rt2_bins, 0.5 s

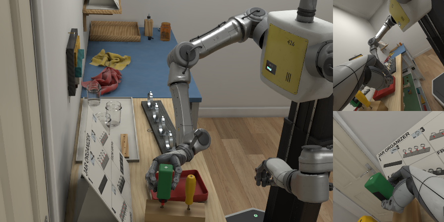R 711 225 158, 43 85 -31, 89 -45 0, 36, tips 14 23 134, 25 75 136, 7 76 136, -11 77 131. L 431 372 193, -3 -47 -88, 6 88 -47, 0, tips 19 -53 132, 24 -61 136, 6 -49 132, -11 -55 131. Camera 1207 1177 968, -41 -79 -46, -90 43 6

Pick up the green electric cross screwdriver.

0 128 128 137 128 128 128 202 129 128 127 128 128 128 128 128 128 127 128 128 128 128 128 128 128 128 255 128 128 128 128 128 128 128 128 128 128 128 128
